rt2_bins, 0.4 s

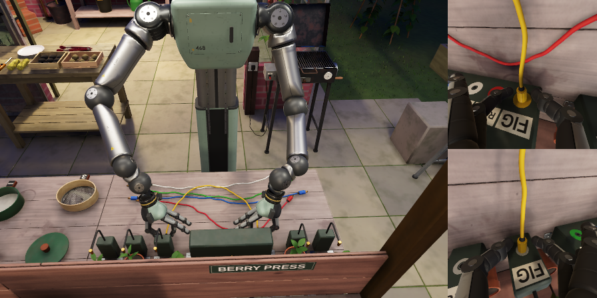R 629 -207 52, 32 27 -91, -7 96 27, 29, tips 0 -24 145, 23 93 137, 0 23 147, -23 93 137. L 632 148 52, 34 -27 -90, 11 96 -25, 28, tips 0 23 145, 23 -94 137, 0 -23 146, -23 -97 135. Base. Camera 1210 1 1037, -73 2 -69, 3 100 -1

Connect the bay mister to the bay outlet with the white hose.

0 127 127 131 128 128 128 200 128 129 128 128 131 126 128 127 128 128 131 126 127 129 131 128 128 128 197 128 128 128 128 123 123 128 128 128 128 124 125 128 128 128
